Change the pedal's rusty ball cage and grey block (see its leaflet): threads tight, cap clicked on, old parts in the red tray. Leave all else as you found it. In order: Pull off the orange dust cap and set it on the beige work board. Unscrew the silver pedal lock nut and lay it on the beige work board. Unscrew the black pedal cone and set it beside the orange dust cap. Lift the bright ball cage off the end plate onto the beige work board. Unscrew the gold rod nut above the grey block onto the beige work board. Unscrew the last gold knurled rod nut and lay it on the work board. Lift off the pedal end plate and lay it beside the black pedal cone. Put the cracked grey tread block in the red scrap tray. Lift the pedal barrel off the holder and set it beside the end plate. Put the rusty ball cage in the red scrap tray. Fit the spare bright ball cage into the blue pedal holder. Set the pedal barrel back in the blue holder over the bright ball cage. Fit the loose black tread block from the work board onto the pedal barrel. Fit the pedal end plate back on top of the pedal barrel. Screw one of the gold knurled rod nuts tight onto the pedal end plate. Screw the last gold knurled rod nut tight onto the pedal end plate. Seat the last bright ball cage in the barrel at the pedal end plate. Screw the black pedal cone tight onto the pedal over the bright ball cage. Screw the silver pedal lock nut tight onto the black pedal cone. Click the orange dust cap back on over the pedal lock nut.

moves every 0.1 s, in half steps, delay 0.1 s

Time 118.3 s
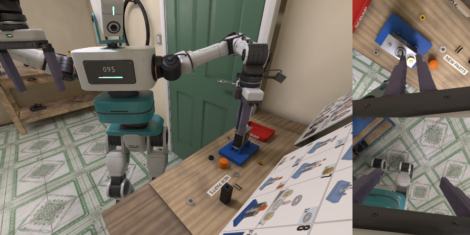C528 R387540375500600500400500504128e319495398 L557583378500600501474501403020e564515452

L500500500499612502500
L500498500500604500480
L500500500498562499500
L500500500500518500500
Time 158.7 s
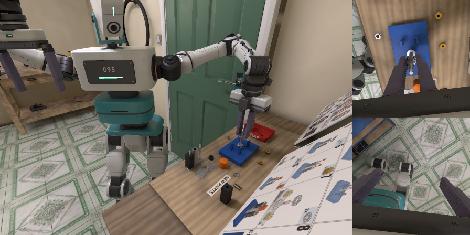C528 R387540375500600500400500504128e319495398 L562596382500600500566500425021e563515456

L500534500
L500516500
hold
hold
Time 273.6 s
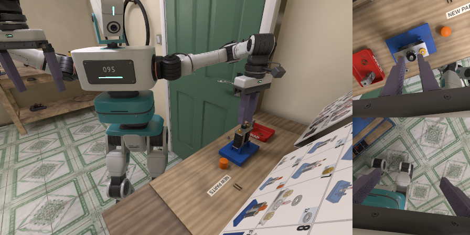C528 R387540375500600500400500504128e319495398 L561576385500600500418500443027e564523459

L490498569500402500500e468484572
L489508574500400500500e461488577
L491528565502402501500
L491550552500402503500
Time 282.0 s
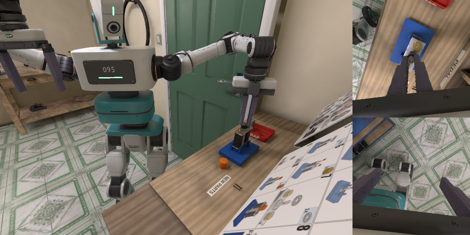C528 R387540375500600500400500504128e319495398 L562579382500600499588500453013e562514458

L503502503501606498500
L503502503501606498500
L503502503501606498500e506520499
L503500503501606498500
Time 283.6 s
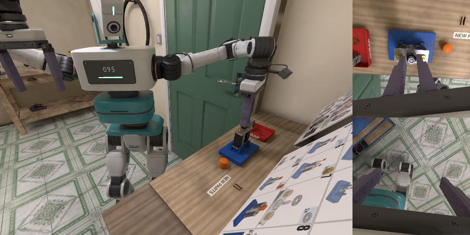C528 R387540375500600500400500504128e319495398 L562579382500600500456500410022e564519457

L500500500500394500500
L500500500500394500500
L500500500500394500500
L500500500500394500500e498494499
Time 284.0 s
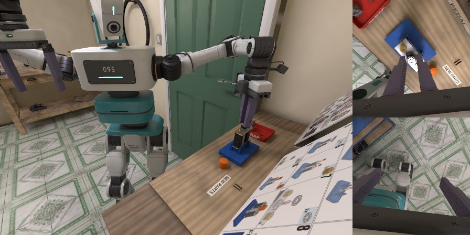C528 R387540375500600500400500504128e319495398 L562579382500600500534500406022e563516458

L500500500500394500500
L500500500500394500500
L500500500500394500500
L500500500500394500500
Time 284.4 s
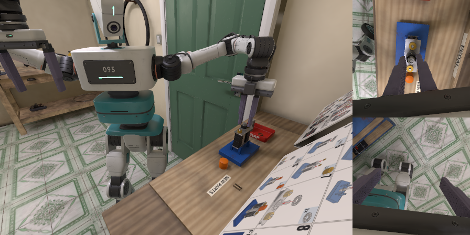C528 R387540375500600500400500504128e319495398 L562579382500600500591500459022e562514457

L500500500500392500500
L500500500499392502500
L500500500499394502500
L500498500500394500500
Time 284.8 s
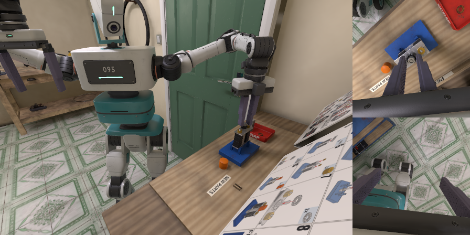C528 R387540375500600500400500504128e319495398 L562579382500600500593500538022e561509458

L500500500500394500500e496486499
L500500500500394500500
L500500500500394500500
L500500500499394502500
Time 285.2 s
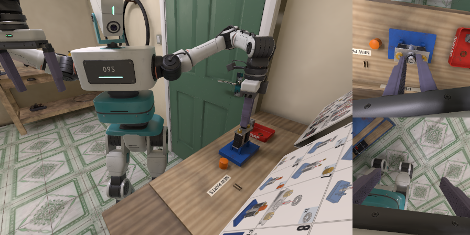C528 R387540375500600500400500504128e319495398 L562579382500600500537500593022e560505457

L500500500499394502500
L500500500500394500500
L500500500500394500500
L498500499500394500500
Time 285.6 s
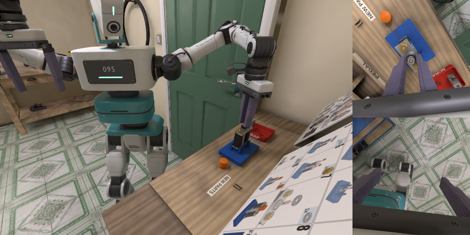C528 R387540375500600500400500504128e319495398 L562579382500600500459500591022e557500456

L500500500500402500478
L500500500500442500500
hold
hold
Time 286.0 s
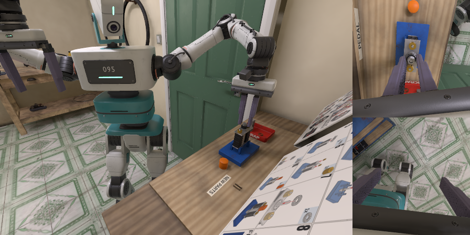C528 R387540375500600500400500504128e319495398 L562579382500600500417500556013e555496455

hold
hold
L500500500500502500500
hold
hold
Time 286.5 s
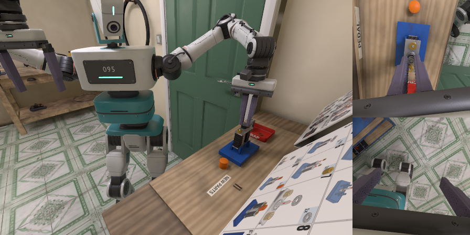C528 R387540375500600500400500504128e319495398 L562579382500600500418500557013e555496455

L500500500500544500500
L500500500500590500500
L500500500499606502500
L500500500500606500500
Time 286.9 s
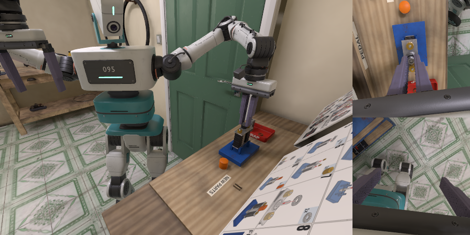C528 R387540375500600500400500504128e319495398 L562579382500600500449500586013e557500456

L500500500500606500500
L500500500500606500500
L500500500500606500500
L500500500500606500500
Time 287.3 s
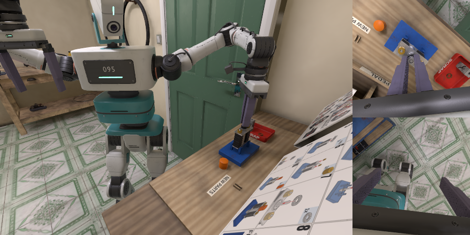C528 R387540375500600500400500504128e319495398 L562579382500600500526500597013e560506457

L500500500500606500500
L500500500500606500500
L500500500500606500500
L500500500500606500500
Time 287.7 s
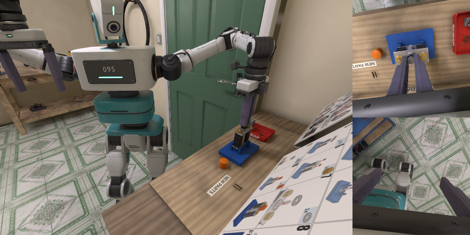C528 R387540375500600500400500504128e319495398 L562579382500600500587500549013e561510457

L500500500500606500500
L500500500500606500500e507522498
L500498500500606500500
L500498500500606500500
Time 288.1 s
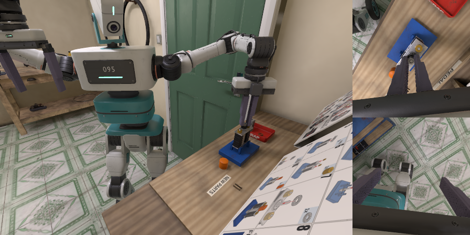C528 R387540375500600500400500504128e319495398 L562579382500600500596500471013e562514457

L500498500500606500500
L500498500500606500500
L500498500500606500500
L500498500500606500500
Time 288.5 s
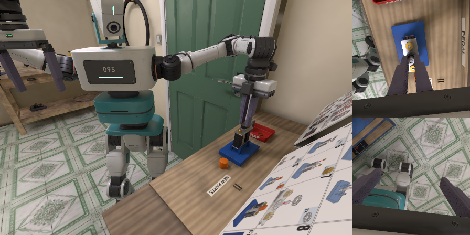C528 R387540375500600500400500504128e319495398 L562579382500600500546500411013e563517457

L500498500500606500500
L500498500500606500500
L500498500498606499500e503516500
L500498500498606499500
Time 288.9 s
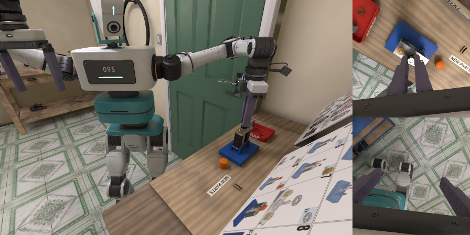C528 R387540375500600500400500504128e319495398 L562579382500600500469500405013e564519457

L500498500500608500500
L500498500500600500510
L500500500500558500509
L500500500500510500500
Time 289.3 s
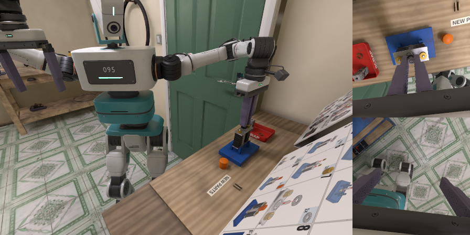C528 R387540375500600500400500504128e319495398 L562579382500600500413500451015e564521457

L499500502500456500500
L499500502500414500500
L500500500500396500500
L500500500500394500500e500498500
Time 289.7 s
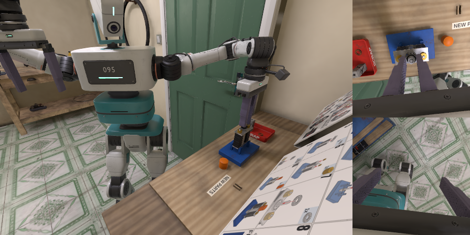C528 R387540375500600500400500504128e319495398 L562579382500600500439500421022e564519457

L500500500500394500500
L500500500500394500500
L500500500500392500500
L500500500500392500500
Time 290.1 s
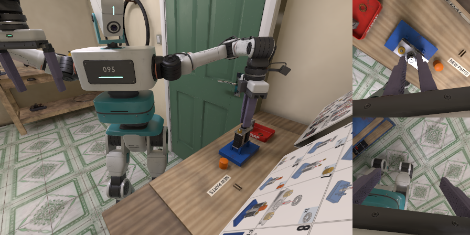C528 R387540375500600500400500504128e319495398 L562579382500600500515500401022e563518457

L500500500500394500500
L500500500500394500500
L500500500500394500500
L500500500500394500500
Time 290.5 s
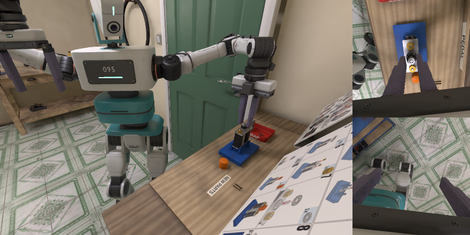C528 R387540375500600500400500504128e319495398 L562579382500600500582500442022e563514457

L500500500500394500500e497490500
L500500500500394500500
L500500500500394500500
L500500500500394500500
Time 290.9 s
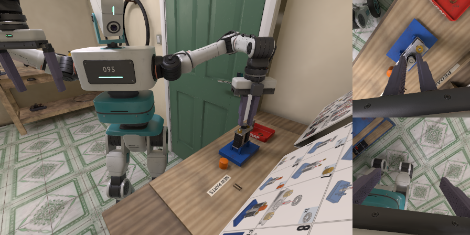C528 R387540375500600500400500504128e319495398 L562579382500600500598500518022e562511457

L498500499500394500500
L500500500498394499500
L500500500498394499500
L500500500499394502500
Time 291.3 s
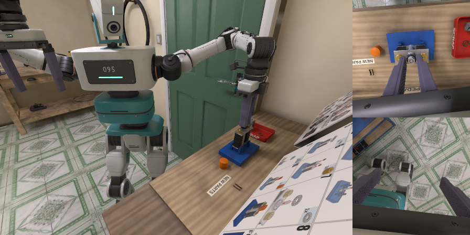C528 R387540375500600500400500504128e319495398 L562579382501600500555500583022e560507457

L500500500499394502500e493484499
L500500500500394500500
L500500500500394500500
L500500500500394500500
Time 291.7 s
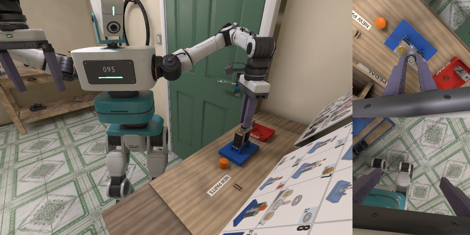C528 R387540375500600500400500504128e319495398 L562579382500600500478500598022e558502457

L500500500500394500500
L500498500500402500478
L500498500497442500500
L500500500
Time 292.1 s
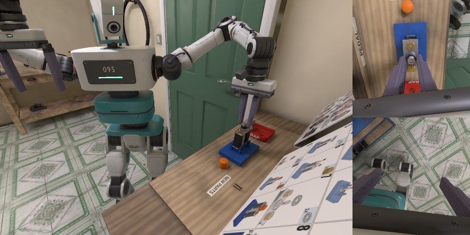C528 R387540375500600500400500504128e319495398 L562579382500600501419500558022e555497456

L500502500500500500500
hold
hold
hold
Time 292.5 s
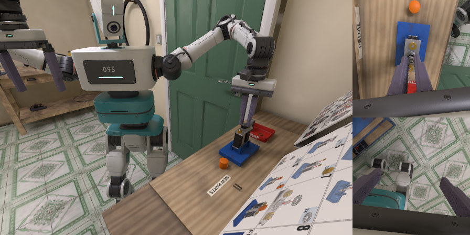C528 R387540375500600500400500504128e319495398 L562579382500600500417500556013e556497456

hold
L500500500500544500500
L500500500500590500500
L500500500500606500500
L500500500500606500500
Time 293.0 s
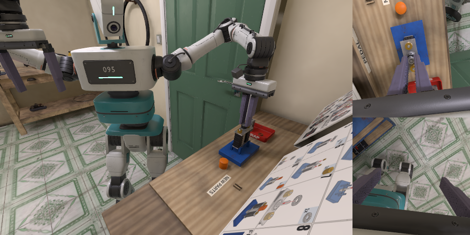C528 R387540375500600500400500504128e319495398 L562579382500600500457500590013e558501457

L500500500500606500500
L500500500500606500500
L500500500500606500500
L500500500500606500500
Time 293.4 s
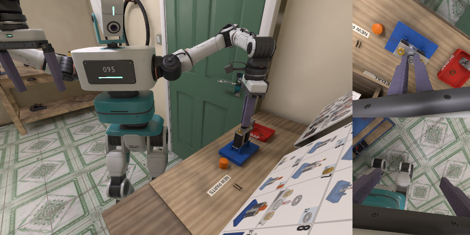C528 R387540375500600500400500504128e319495398 L562579382500600500535500594013e560507457

L500500500500606500500
L500500500500606500500
L500500500500606500500
L500500500500606500500
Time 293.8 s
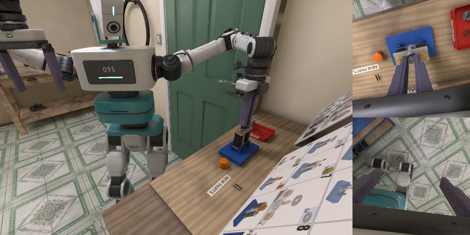C528 R387540375500600500400500504128e319495398 L562579382500600500592500540013e561511457

L500500500500606500500
L500500500500606500500
L500500500500606500500
L500500500500606500500
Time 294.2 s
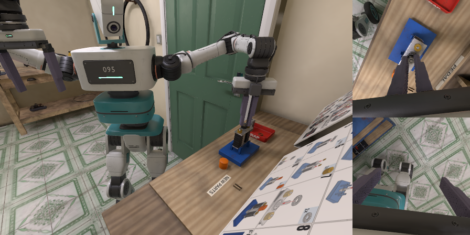C528 R387540375500600500400500504128e319495398 L562579382500600500593500462013e562514457

L500500500498606499500e504520501
L500500500498606499500
L500500500500606500500
L500500500500606500500
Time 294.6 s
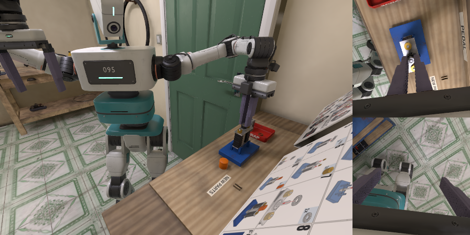C528 R387540375500600500400500504128e319495398 L562579382500600500537500407013e563517457

L500500500500606500500
L500500500500606500500
L500500500500606500500
L500500500500608500500
